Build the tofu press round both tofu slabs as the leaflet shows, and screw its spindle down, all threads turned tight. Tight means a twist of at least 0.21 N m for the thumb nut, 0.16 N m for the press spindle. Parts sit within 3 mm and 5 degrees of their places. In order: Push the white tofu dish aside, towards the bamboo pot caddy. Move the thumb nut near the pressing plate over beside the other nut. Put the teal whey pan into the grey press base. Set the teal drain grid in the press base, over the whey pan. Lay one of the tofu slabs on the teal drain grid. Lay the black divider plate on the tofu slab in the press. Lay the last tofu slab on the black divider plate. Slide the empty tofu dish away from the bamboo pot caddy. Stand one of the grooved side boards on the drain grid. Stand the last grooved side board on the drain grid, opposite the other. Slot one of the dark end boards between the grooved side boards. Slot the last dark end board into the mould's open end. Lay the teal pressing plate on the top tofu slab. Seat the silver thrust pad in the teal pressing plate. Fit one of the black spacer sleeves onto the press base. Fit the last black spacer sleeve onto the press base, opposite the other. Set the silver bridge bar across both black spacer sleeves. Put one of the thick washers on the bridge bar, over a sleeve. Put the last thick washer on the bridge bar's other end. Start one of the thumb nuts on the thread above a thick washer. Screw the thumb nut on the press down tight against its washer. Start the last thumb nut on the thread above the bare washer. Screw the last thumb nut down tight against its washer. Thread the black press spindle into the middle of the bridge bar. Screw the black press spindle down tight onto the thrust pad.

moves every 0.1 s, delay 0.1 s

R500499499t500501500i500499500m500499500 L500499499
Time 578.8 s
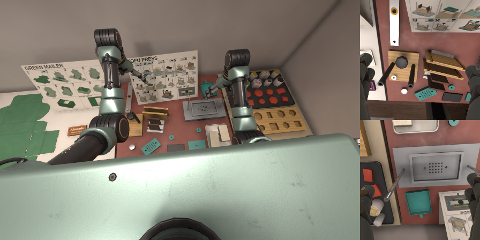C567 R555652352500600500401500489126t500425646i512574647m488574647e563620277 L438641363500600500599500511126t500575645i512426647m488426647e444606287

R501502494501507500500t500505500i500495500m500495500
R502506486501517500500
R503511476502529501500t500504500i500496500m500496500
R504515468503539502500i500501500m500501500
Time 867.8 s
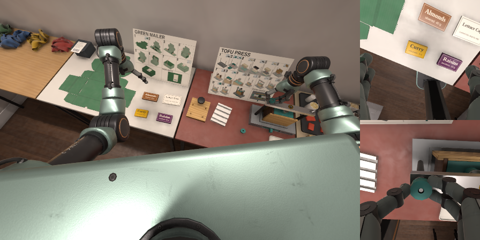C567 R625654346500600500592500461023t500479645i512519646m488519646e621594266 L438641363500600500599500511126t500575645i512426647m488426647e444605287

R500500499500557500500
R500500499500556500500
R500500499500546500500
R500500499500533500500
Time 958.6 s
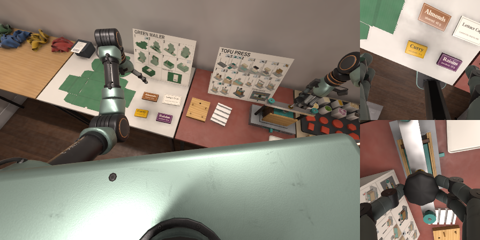C567 R651644339500600500457500410039t500472645i512528646m488528646e634573261 L438641363500600500599500511126t500575645i512426647m488426647e443605287

R498503498
R498503499
R499503499
R499504498t500516496i500486496m500486497
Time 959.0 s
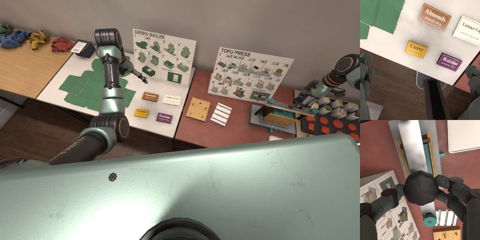C567 R650646339500600500457500410039t500472645i512528646m488528646e633576261 L438641363500600500599500511126t500575645i512426647m488426647e443605287

R499504498
R499503498
R499503498
R498502498
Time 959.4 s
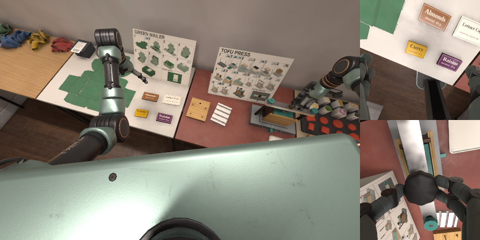C567 R650649339500600500457500410040t500471645i512528646m488527647e632578261 L438641363500600500599500511126t500575645i512426647m488426647e443605287

R499500498
R499498498
hold
hold
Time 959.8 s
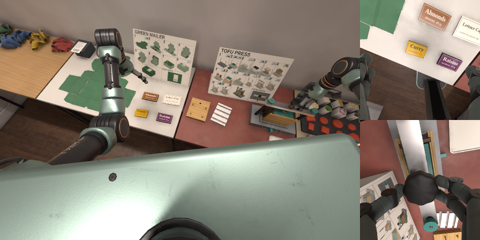C567 R650649339500600500457500410039t500471645i512528646m488527647e632578262 L438641363500600500599500511126t500575645i512426647m488426647e444605287

hold
hold
hold
R500499498500508500500
R500499498500518500500
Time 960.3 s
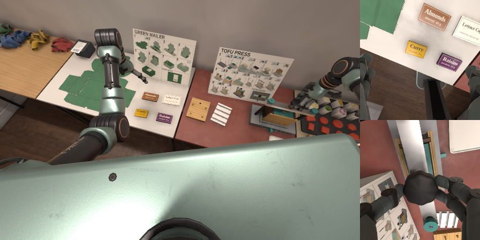C567 R650649339500600500453500412039t500471645i512528646m488527647e632578261 L438641363500600500599500511126t500575645i512426647m488426647e444605287

R500500498500528500500
R500500498500537500500
R500500498500547500500
R500500498499554500500
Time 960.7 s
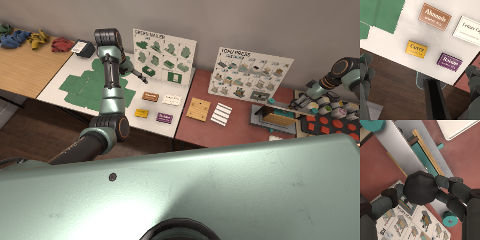C567 R651649339500600500414500449039t500471645i512528646m488527647e632578262 L438641364500600500599500511126t500575645i512426647m488426647e444605287

R500500498500556500500
R500500498500558500500
R499500497500557500500
R499500498500557500500
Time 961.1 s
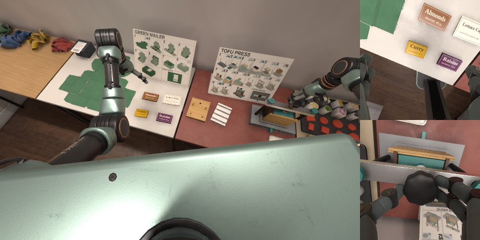C567 R651649339500600500405500530039t500471645i512528646m488527647e632578262 L438641364500600500599500511126t500575645i512426647m488426647e444605287

R499500498500557500500
R499500498500557500500
R499500498500557500500
R499500498500556500500
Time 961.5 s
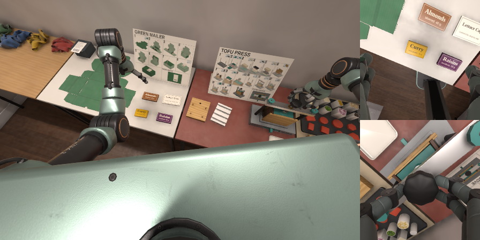C567 R651649339500600500460500592039t500471645i512528646m488527647e632578262 L438641364500600500599500511126t500575645i512426647m488426647e444605287

R499500498501557500500
R499500498501557500500
R499500498500556500500
R499500499500557500500
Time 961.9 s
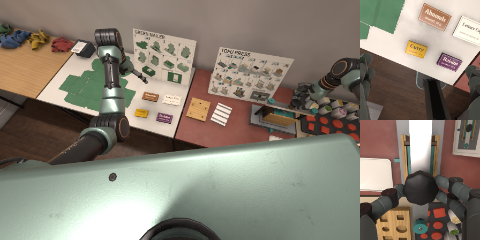C567 R650649338500600500542500591039t500471645i512528646m488527647e632578262 L438641364500600500599500511126t500575645i512426647m488426647e444605287

R499500499500557500500
R499500499500557500500
R499500499500557500500
R499500499500557500500
